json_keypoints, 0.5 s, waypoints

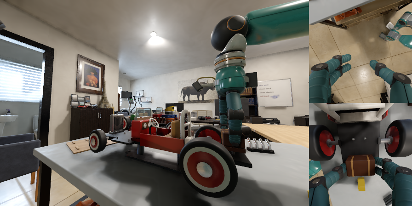R 384 -223 101, 0 1 -100, 78 -63 -1, 53, tips 0 -35 145, 12 35 147, -12 35 146. L 392 343 216, 0 0 -100, -87 -50 0, 39, tips 0 29 145, 12 -28 147, -12 -28 146. Base. Camera 178 -14 154, 99 -16 7, -16 -99 0
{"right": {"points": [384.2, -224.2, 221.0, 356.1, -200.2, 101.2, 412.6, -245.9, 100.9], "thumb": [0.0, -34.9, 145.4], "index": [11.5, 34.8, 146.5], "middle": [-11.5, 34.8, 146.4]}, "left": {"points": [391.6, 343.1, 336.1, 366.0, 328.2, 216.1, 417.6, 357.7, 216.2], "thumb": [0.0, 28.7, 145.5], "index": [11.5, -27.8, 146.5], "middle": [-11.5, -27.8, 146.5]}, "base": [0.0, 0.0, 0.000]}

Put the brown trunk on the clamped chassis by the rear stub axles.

{"right": {"points": [384.3, -223.2, 210.5, 356.7, -199.7, 90.7, 412.2, -244.4, 90.3], "thumb": [0.0, -35.8, 145.3], "index": [11.5, 36.0, 146.6], "middle": [-11.5, 36.0, 146.3]}, "left": {"points": [391.7, 343.1, 336.0, 365.9, 327.9, 216.0, 417.8, 357.6, 216.0], "thumb": [0.0, 29.0, 145.8], "index": [11.5, -28.1, 146.2], "middle": [-11.5, -28.1, 146.1]}}
